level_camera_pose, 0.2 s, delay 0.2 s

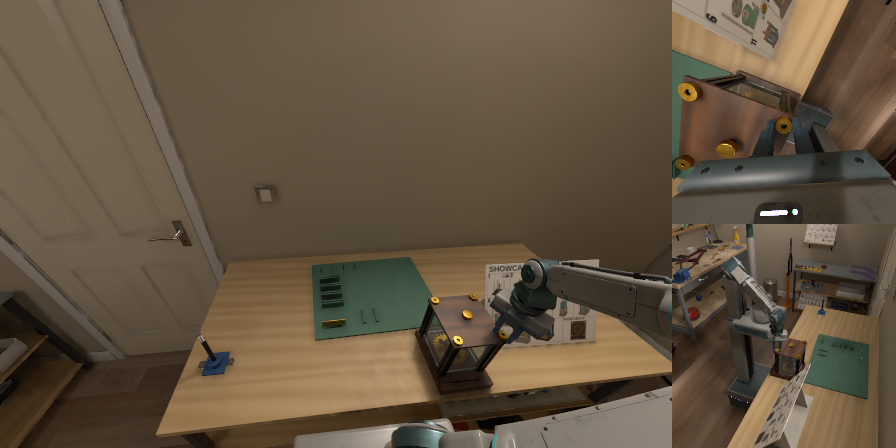R 457 585 343, 0 100 0, 54 0 -84, 24. Base. Camera 810, 0 55 83, 100 0 0
R614646336500600500554500416024 B500500500

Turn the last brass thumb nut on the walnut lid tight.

R614646336500600501464501407012
